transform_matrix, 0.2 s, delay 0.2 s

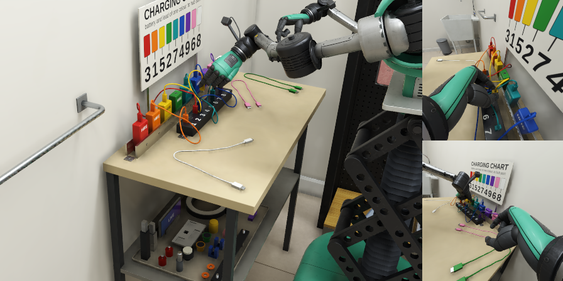R 462 -303 163, 6 62 -78, 79 45 42, 12, tips 15 28 124, 15 66 126, 7 43 74, -10 40 66, -21 39 60. L 616 56 107, 61 8 -79, 5 -100 -5, 0, tips 15 -37 124, 17 -55 126, 7 -45 63, -10 -43 56, -22 -42 51. Base. Camera 20 1405 744, 33 -80 -50, -91 -40 4
right matrix: -0.613 0.787 0.064 0.462 0.644 0.451 0.618 -0.303 0.458 0.420 -0.783 0.163; gripper: 0.012; thumb: 0.015 0.028 0.124; index: 0.015 0.066 0.126; middle: 0.007 0.043 0.074; ring: -0.010 0.040 0.066; little: -0.021 0.039 0.060
left matrix: 0.794 0.053 0.606 0.616 0.009 -0.997 0.075 0.056 0.608 -0.055 -0.792 0.107; gripper: 0.000; thumb: 0.015 -0.037 0.124; index: 0.017 -0.055 0.126; middle: 0.007 -0.045 0.063; ring: -0.010 -0.043 0.056; little: -0.022 -0.042 0.051
base: 0.000 0.000 0.000

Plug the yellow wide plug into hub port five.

right matrix: -0.613 0.787 0.064 0.462 0.644 0.451 0.618 -0.303 0.458 0.421 -0.783 0.163; middle: 0.007 0.044 0.074
left matrix: 0.780 0.077 0.621 0.613 0.028 -0.996 0.088 0.056 0.626 -0.051 -0.779 0.076; thumb: 0.017 -0.043 0.122; index: 0.017 -0.047 0.123
